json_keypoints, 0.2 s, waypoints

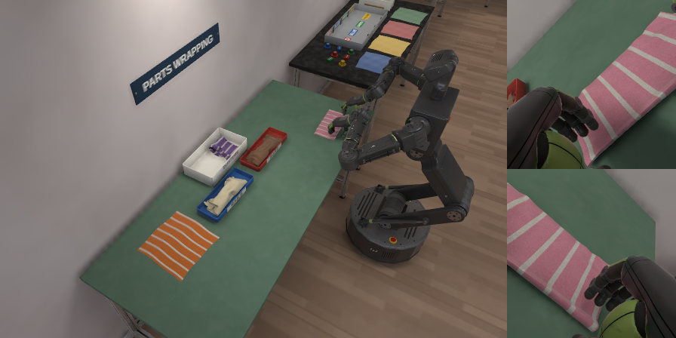R 433 -82 36, 8 0 -100, 99 12 8, 42, tips 15 18 124, 21 75 125, 4 75 125, -13 76 122, -28 78 109. L 427 110 38, 7 0 -100, -99 12 -7, 42, tips 15 -18 125, 21 -75 126, 4 -76 125, -12 -76 122, -28 -78 109. Base. Camera -4 1684 1407, 37 -58 -73, -85 -53 -1
{"right": {"points": [424.1, -81.9, 156.1, 402.8, -85.8, 34.1, 463.9, -78.4, 38.8], "thumb": [15.0, 18.2, 124.4], "index": [21.2, 74.9, 125.3], "middle": [3.9, 74.9, 125.3], "ring": [-12.6, 75.7, 121.6], "little": [-27.9, 77.5, 109.1]}, "left": {"points": [418.7, 109.6, 157.9, 395.8, 114.0, 36.1, 457.6, 106.4, 40.2], "thumb": [15.1, -18.1, 124.5], "index": [20.9, -75.3, 125.5], "middle": [3.7, -75.6, 124.9], "ring": [-12.5, -75.6, 121.8], "little": [-27.7, -77.9, 109.0]}, "base": [0.0, 0.0, 0.000]}

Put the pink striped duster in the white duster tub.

{"right": {"points": [425.5, -81.8, 160.0, 403.5, -86.0, 38.1, 464.9, -78.0, 42.6], "thumb": [14.9, 18.4, 124.4], "index": [20.9, 75.8, 125.4], "middle": [3.9, 75.6, 125.9], "ring": [-12.9, 76.2, 121.5], "little": [-27.9, 77.7, 109.1]}, "left": {"points": [420.2, 110.4, 162.4, 396.0, 115.2, 40.7, 459.2, 106.5, 44.6], "thumb": [15.0, -15.7, 124.5], "index": [20.9, -77.9, 125.6], "middle": [3.8, -78.1, 124.9], "ring": [-12.5, -78.2, 121.8], "little": [-27.6, -80.4, 109.0]}, "base": [0.1, 0.1, 0.000]}
